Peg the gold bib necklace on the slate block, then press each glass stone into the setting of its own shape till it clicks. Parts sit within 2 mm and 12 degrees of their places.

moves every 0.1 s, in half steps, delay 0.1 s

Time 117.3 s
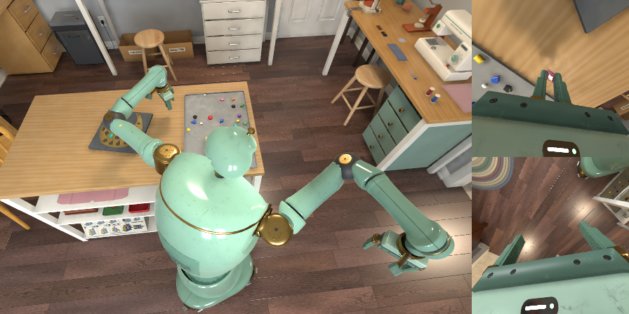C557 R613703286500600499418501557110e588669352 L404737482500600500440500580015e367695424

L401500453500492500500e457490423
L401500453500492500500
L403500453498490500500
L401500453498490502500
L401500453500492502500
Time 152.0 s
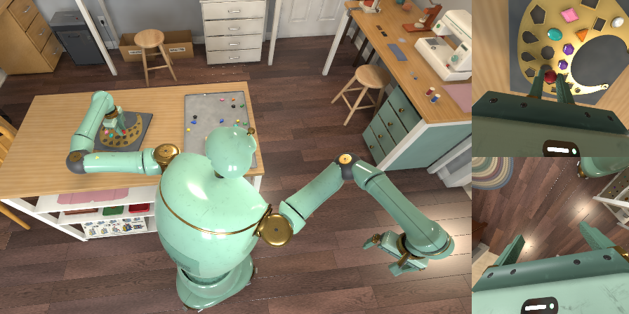C557 R613703286500600499418501557110e588669352 L353737441500600500511500599024e352690369

L470510490
L485504496
hold
L500500500
hold
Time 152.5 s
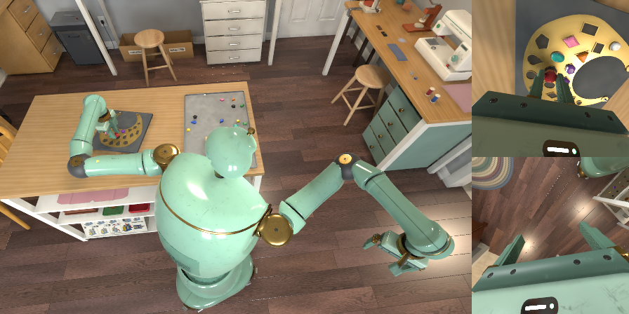C557 R613703286500600499418501557110e588669351 L346739439500600500512500599024e352693367

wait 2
L500506502498502498500
L498512502
L498512502
L500510500
L500510500
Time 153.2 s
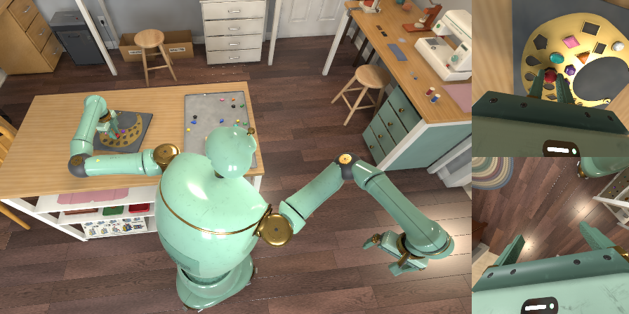C557 R613703286500600499418501557110e588669352 L345741439500600499513501599024e352694368

L500510500
L500508500
L500508498
hold
hold
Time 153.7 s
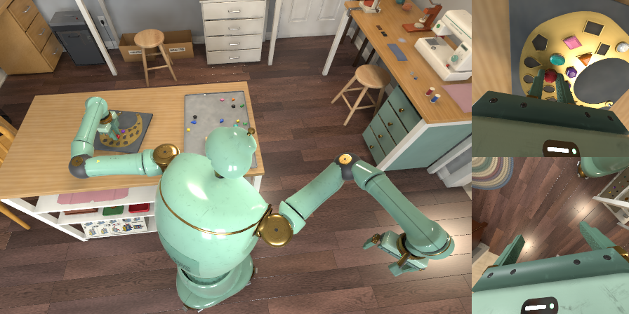C557 R613703286500600499418501557110e588669352 L346743439500600499513501599024e352695368

L500500500
hold
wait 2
L498500500500500500514
L498500500500500500505
hold
